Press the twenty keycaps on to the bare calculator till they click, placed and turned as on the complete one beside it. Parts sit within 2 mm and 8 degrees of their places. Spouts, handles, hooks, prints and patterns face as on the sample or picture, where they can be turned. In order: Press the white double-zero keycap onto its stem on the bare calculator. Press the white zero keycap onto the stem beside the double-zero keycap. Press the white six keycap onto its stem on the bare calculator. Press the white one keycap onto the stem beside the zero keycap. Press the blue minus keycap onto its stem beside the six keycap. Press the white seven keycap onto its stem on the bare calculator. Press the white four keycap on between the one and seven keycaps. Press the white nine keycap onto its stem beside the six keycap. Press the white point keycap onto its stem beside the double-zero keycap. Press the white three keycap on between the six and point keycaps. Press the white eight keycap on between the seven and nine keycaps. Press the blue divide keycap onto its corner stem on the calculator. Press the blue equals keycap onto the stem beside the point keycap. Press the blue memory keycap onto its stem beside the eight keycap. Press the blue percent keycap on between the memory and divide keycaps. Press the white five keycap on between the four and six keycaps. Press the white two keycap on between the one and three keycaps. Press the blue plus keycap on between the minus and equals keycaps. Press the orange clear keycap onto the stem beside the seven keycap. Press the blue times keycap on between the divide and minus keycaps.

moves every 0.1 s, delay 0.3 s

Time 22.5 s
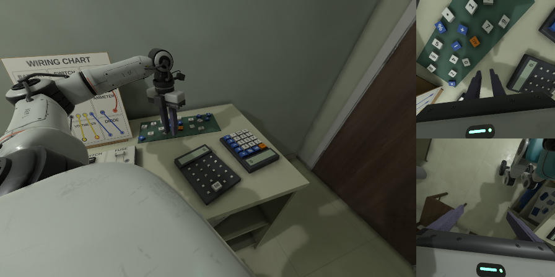C540 R609530191500600500434500575128e570489132 L456596377498600493592499462025e404538331 E549540

L495509509501499500500
L498505504501499500500
hold
hold
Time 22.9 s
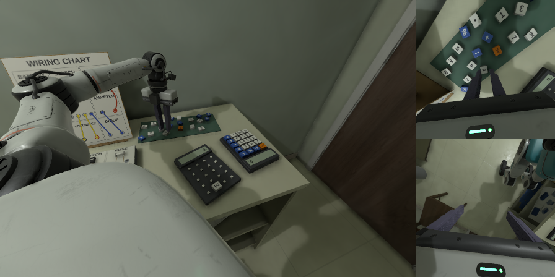C540 R609530191500600500434500575128e570489132 L449600387498600492595500469025e406537332 E549540

L500504499500499500500
L500509499500498500500
L500509499
L501507500
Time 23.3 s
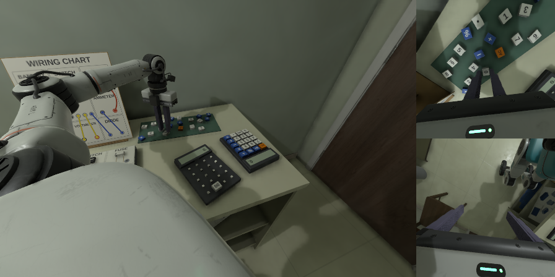C540 R609530191500600500434500575128e570489132 L449601387498600492595500470025e405538332 E549540

hold
L500501500
L500500500
hold
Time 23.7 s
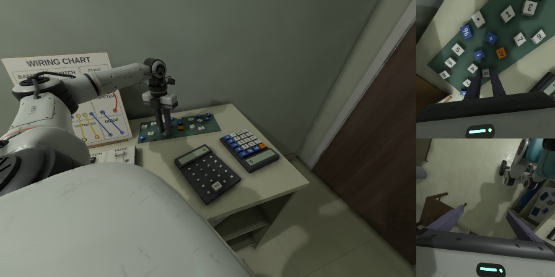C540 R609530191500600500434500575128e570489133 L449605387498600492596500471025e405538332 E549540

L500500500500500500475
hold
hold
hold
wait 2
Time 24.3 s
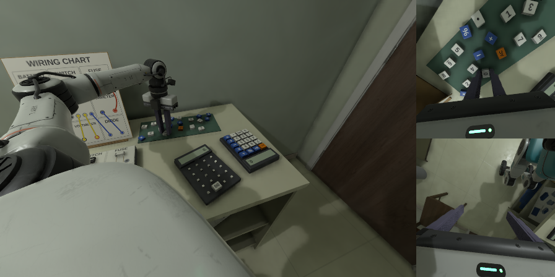C540 R609530191500600500434500575128e570489133 L449605387498600492596500471021e405538332 E549540

L500499500
L500493500
L501487499
L505484493500501500500
L510484485500504500500
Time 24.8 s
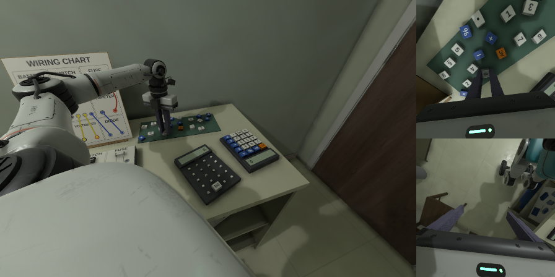C540 R609530191500600500434500575128e570489132 L449604387498600492596500471020e405538332 E549540

L516486474500506500500
L522488466500508500500
L525491462499509500500
L526493459499510500500
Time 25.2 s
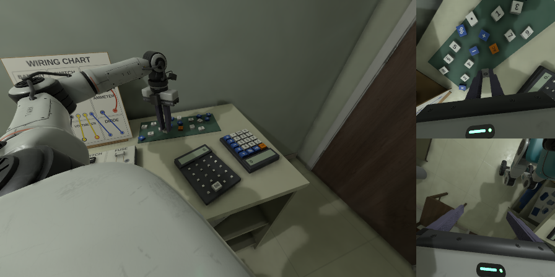C540 R609530191500600500434500575128e570489132 L453597380497600493594500466020e404538331 E549540

L526495458499510500500
L526496458499510500500
L527497458498510500500
L527498459499510500500
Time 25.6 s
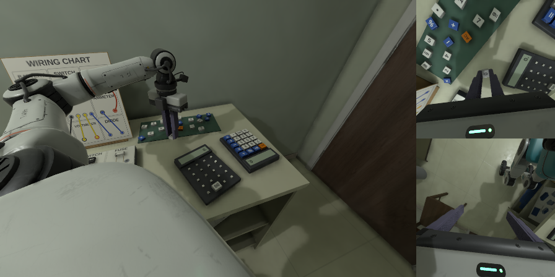C540 R609530191500600500434500575128e570489132 L463594365496600494589501454020e403538330 E549540

L527499459499510500500
L527499458499510499500
L527500458499510499500
L527502458499510500500e526487515
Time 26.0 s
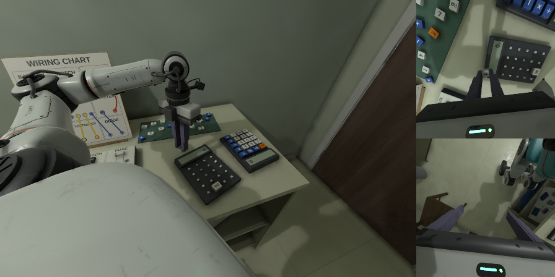C540 R609530191500600500434500575128e570489133 L477592344494600495579501439020e407536334 E549540

L527504459499510500500e530484516
L526505461499509499500
L523507465499508499500
L519509470499507500500
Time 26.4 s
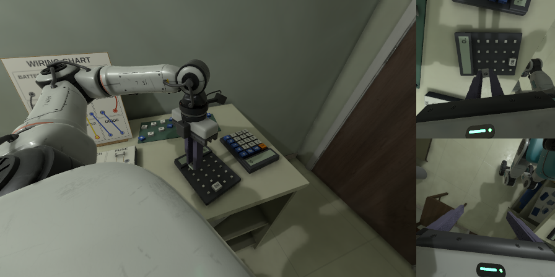C540 R609530191500600500434500575128e570489132 L487593328494600495570501429020e415533339 E549540

L513510480499505500500
L508510489
L503506496499501499500
hold
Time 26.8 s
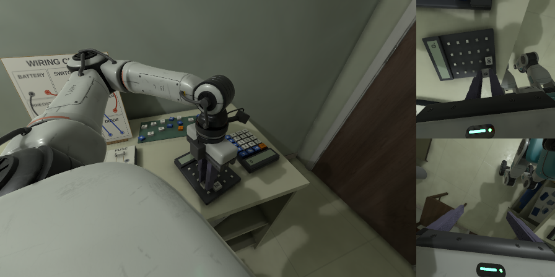C540 R609529191500600500434500575128e569489133 L496596313493600496561501421020e430528345 E549540

L500500500
hold
hold
L500503500
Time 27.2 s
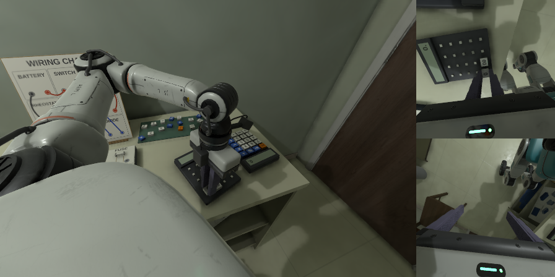C540 R609529191500600500434500575128e570489133 L498598311494600495560500420020e433528346 E549540

L500506500
L500508500
L500508500
L500508500
L500509500
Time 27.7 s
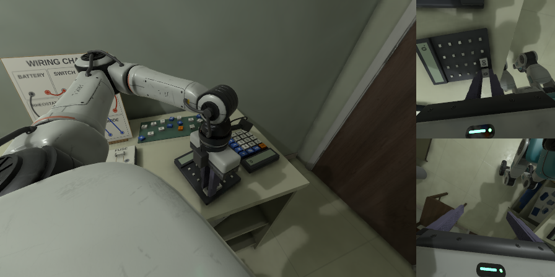C540 R609529191500600500434500575128e570489133 L498600311494600495560500420020e434529346 E549540

L500511500
L500511500500500500500
L500507500
L500503500
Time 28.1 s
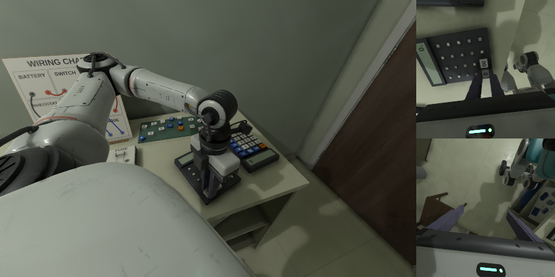C540 R609530191500600500434500575128e570489133 L498602312494600495560500420020e434529346 E549540

L500502500
hold
hold
hold
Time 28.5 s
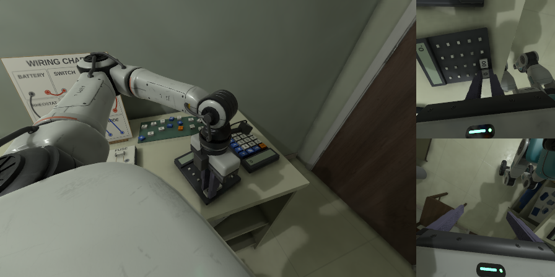C540 R609530191500600500434500575128e570489132 L498602311493600495560500420020e434529346 E549540

L500500500
hold
hold
hold
L500500500500500500510
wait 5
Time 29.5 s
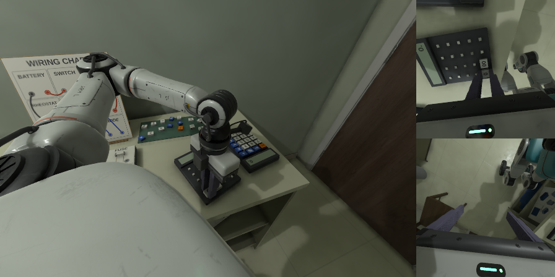C540 R609529191500600500434500575128e570489133 L498602311494600495560500420020e434529346 E549540

L500498500
L500494500
L498490503
L492487511500501500500
L486487520500502500500
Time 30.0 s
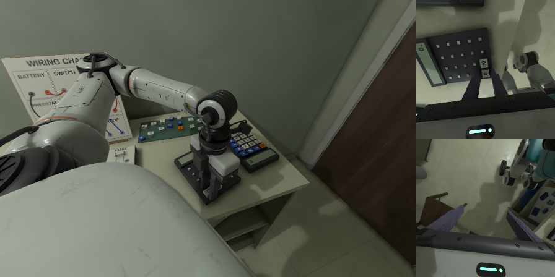C540 R609529191500600500434500575128e570489133 L498601311494600495560500420030e434529346 E549540

L479489529500503500500
L474492536500504500500
L472495539500505501500
L471496541501505501500
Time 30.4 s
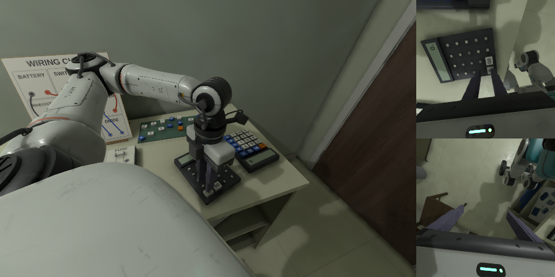C540 R609530191500600500434500575128e570489133 L494596316494600495559500419030e427529344 E549540

L471497541501505501500
L470498541501505500500
L471499541501505500500
L471500541501505501500
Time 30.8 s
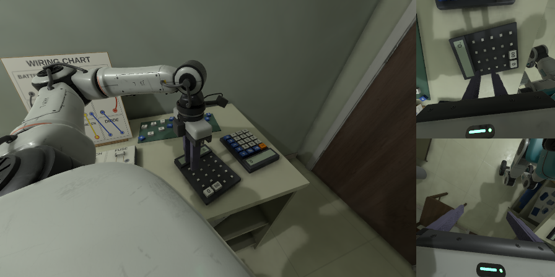C540 R609530191500600500434500575128e570489132 L482593333494600495553500415030e412534337 E549540

L471500541501506501500
L471500541500506501500
L471501541501505501500
L471502541501505500500
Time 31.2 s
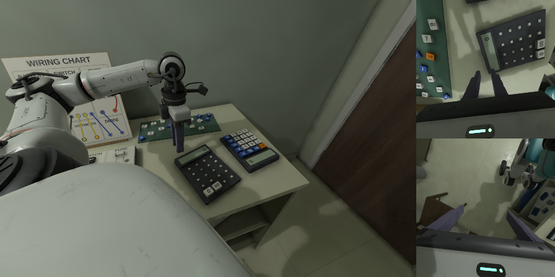C540 R609529191500600500434500575128e570489132 L469592351493600496546500411030e403538330 E549540

L471503541501505500500e500502499
L471503542501505501500e503501502
L472503542501505501500e506499504
L473504541501505500500
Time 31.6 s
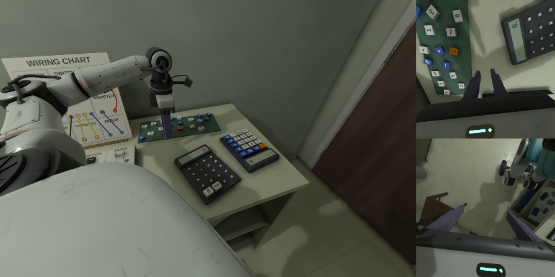C540 R609529191500600500434500575128e570489133 L454593372493600496538499408030e401539328 E549540

L472507541501506500500
L474508539501505501500
L478509535502504501500
L483510528502504500500
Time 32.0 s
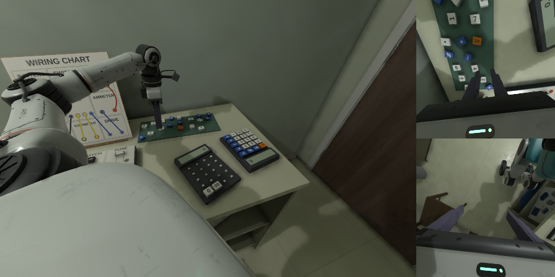C540 R609529191500600500434500575128e569488133 L441594390493600497531499405030e404537331 E549540

L489510518
L495509511501501501500
L498505505
hold
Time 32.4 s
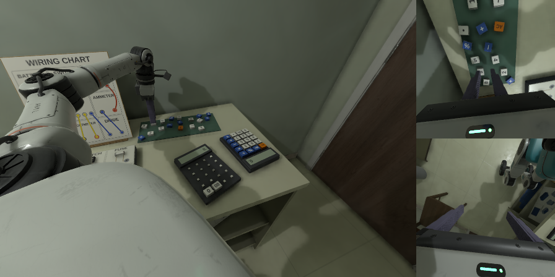C540 R609529191500600500434500575128e569488133 L432598402493600497526499403030e408536334 E549540

hold
L500504500
L500509500
L500509500500501500500
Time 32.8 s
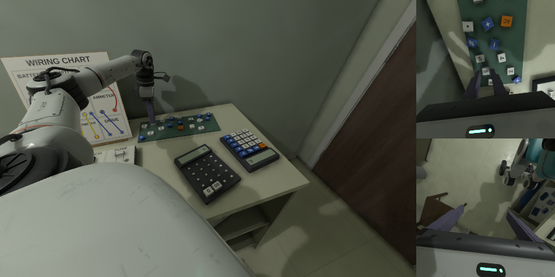C540 R609529191500600500434500575128e569488133 L430600405492600498525500403030e410536336 E549540

L501507500
hold
hold
L500500500
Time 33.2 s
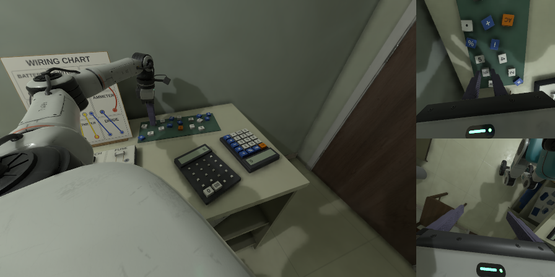C540 R609529191500600500434500575128e569488133 L430603405492600498524500403030e410537336 E549540

hold
L500500500500500499470
hold
hold
hold
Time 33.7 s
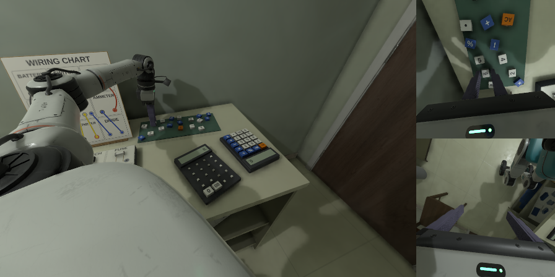C540 R609529191500600500434500575128e569488133 L430604405492600498524500403030e410537335 E549540

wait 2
L500499500
L500493500
L501487499500501500500
L507484493500507501500
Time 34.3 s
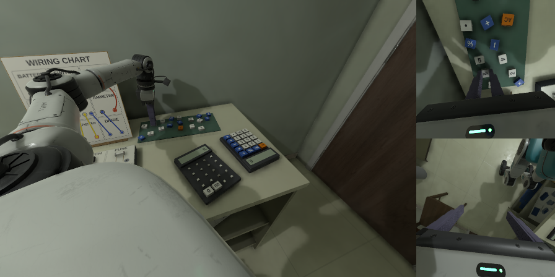C540 R609529191500600500434500575128e569488133 L430604405493600498524500403020e410537335 E549540

L513485486500515501500
L521487478500523500500
L527489473499529500500
L529492470499532500500
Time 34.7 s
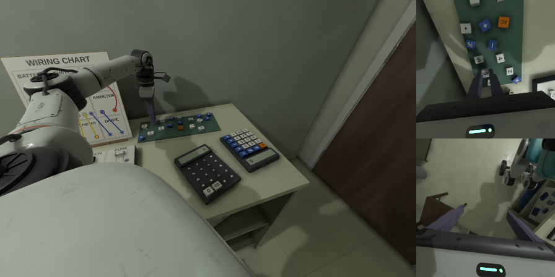C540 R609529191500600500434500575128e569488133 L432599403492600499516501401020e408537334 E549540

L530494468499533500500
L531495468499534500500
L531496469499534500500
L531497469498533500500
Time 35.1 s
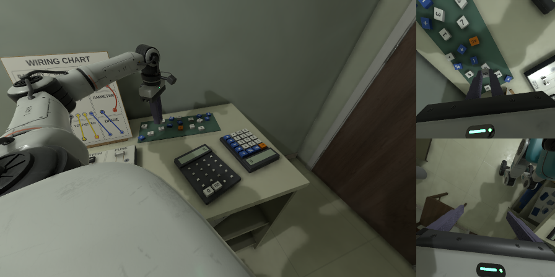C540 R609529191500600500434500575128e569488133 L442594393492600503478501403020e404537331 E549540

L531498468498533499500
L531498468499534499500
L530499469500534500500
L531499469499533500500
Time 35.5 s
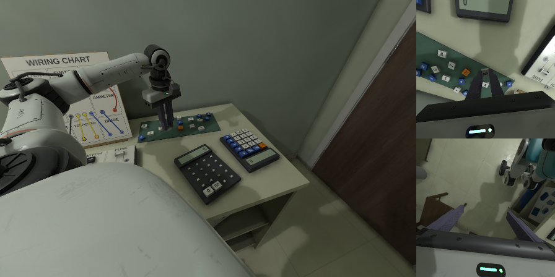C540 R609529191500600500434500575128e569488133 L456592379493600506432500427020e402537329 E549540

L531499469499533500500
L530500469499533500500
L531501469499533500500
L531502469499533500500
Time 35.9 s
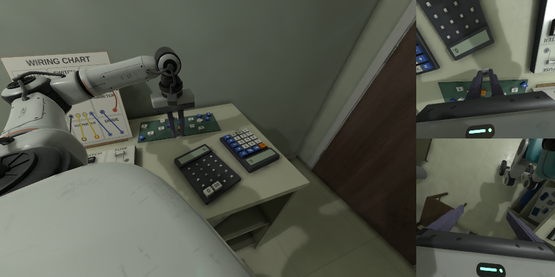C540 R609529191500600500434500575128e569488133 L470592365497600508404500471020e403537330 E549540

L531502469500534499500
Re500500500 L530503469500534499500e519494512
L530505470499532500500e522492513
L527506473499529500500
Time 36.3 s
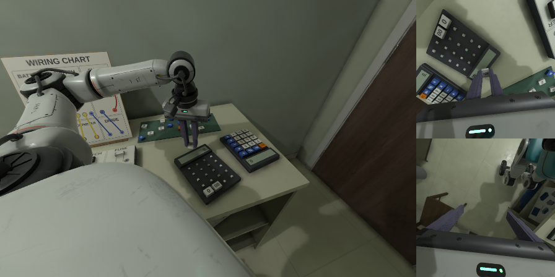C540 R609529191500600500434500575128e569488133 L484592351501600508403499522020e409536335 E549540

L523509476500526500500
L517510483500518499500
L510509490499511499500
L504506495
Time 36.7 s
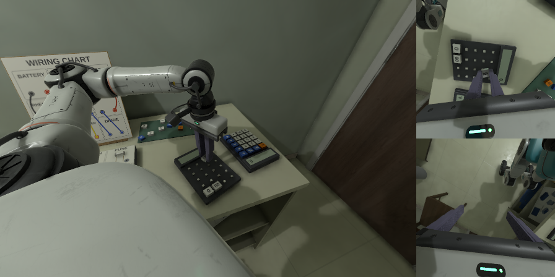C540 R609529191500600500434500575128e569488133 L497594337505600506425499566020e419534341 E549540

L501502499500501500500
hold
hold
hold
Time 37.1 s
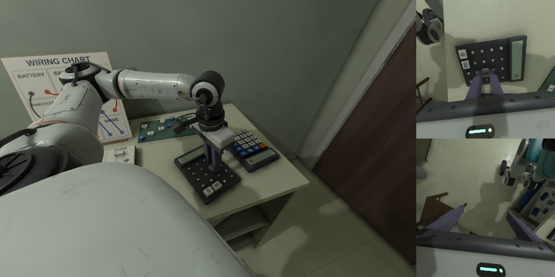C540 R609529191500600500434500575128e569488133 L502598332507600505440500580020e424534343 E549540

hold
L500503500
L500506500
L500507500
L500507500
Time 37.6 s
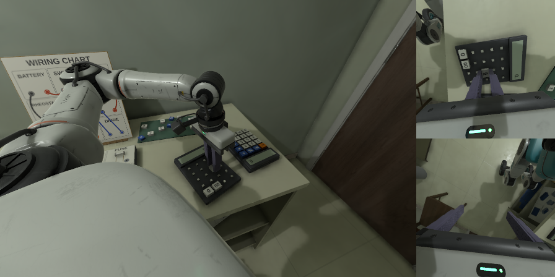C540 R609529191500600500434500575128e569488133 L502598332507600505440500580020e424534343 E549540

L500510500
L500511500
L500514500
L500514500
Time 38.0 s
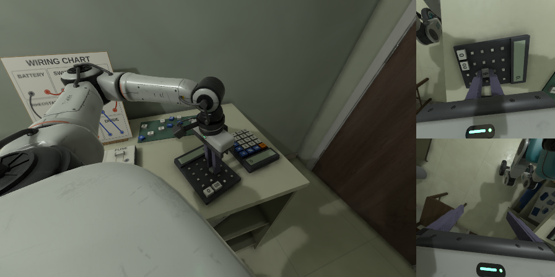C540 R609529191500600500434500575128e570488133 L502601332507600505440500580020e424535343 E549540

L500509500
L500503500
L500502500
hold
hold
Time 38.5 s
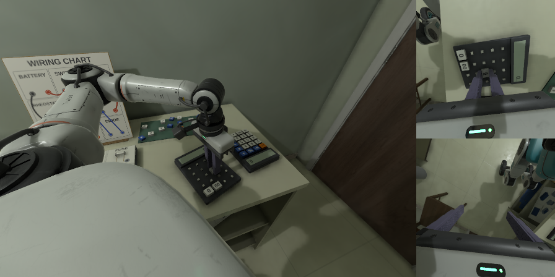C540 R609529191500600500434500575128e570489133 L502601332507600505440500580020e424535343 E549540

hold
L500500500
hold
hold
hold
L500500500500500500511
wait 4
